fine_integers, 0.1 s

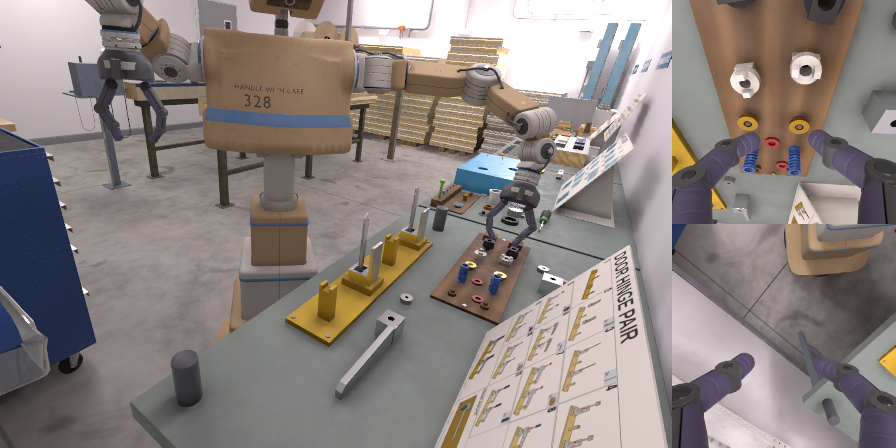R 357 -290 1147, 0 0 -100, 12 99 0, 50, tips 0 -33 146, 0 33 147. L 380 572 918, 27 -30 -92, 65 76 -6, 41, tips 0 29 146, 0 -28 147. Base. Camera 1115 -48 1311, -89 20 -42, 18 98 8
35705,-28978,114686,-1841,-31359,6,4966,0,-3350,14642,0,3276,14650,37964,57182,91820,9380,26021,-2703,4059,0,2899,14579,0,-2820,14663,0,0,0

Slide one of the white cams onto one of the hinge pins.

35710,-28976,114689,-1842,-31357,18,4973,0,-3410,14560,0,3256,14669,36299,60564,90300,10402,25333,-2421,4120,0,2961,14572,0,-2902,14649,0,-5,1
